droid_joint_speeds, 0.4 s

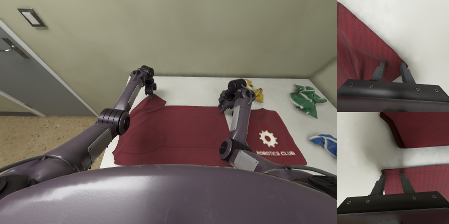R joints 27 5 25 72 -41 -101 -73, 555 -357 820, 0 0 -100, -100 1 0, 40. L joints 51 -5 -6 34 -24 -85 -59, 663 124 820, 0 0 -100, 100 -1 0, 39. Torso joints 754. Base. Head 0 57. Camera 127 -1 1451, 54 0 -84, 0 -100 0

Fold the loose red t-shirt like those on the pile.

[0.00, 0.02, -0.02, -0.03, 0.01, 0.04, 0.01, 0.64, 0.07, -0.01, -0.03, -0.15, 0.06, 0.08, -0.03, 0.64, 0.000, 0.000, 0.000, 0.000, 0.00, 0.00]
